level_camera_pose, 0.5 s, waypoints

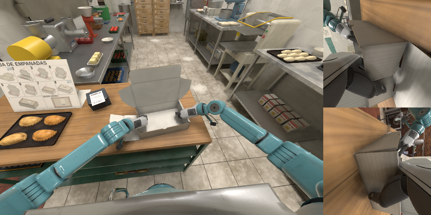R 124 537 405, -17 78 60, -97 -2 -24, 4, tips 16 38 124, 22 56 124, 4 56 124. L -128 515 352, -25 64 72, -96 -5 -28, 3, tips 16 -36 125, 21 -54 125, 4 -53 125. Base. Camera 558, 0 76 65, 100 0 0
R531634351483578560403498476004t500500500i500500500m500500500 L468629338475564572404495472003t500500500i500500500m500500500 B500500500

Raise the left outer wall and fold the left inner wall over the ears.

R531636351483576562403499475000t503528487i499485493m500491496 L456609333473573563405491470041t499521499i500476500m500478500
